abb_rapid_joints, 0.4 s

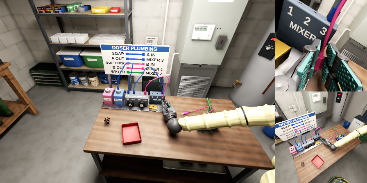R joints 81 60 60 116 -23 67 107, 787 -331 49, 97 -10 -20, -6 -98 20, 14. Torso joints 732. Camera 135 -16 731, 76 -13 -63, -17 -98 0
MoveAbsJ [81.3,59.6,59.6,115.8,-23.3,67.0,107.3], vmax, fine, tool0;
g_MoveTo 14.5;
Set_torso [731.6];

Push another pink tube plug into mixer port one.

MoveAbsJ [83.8,61.6,59.7,119.9,-21.1,67.9,104.7], vmax, fine, tool0;
g_MoveTo 0.0;
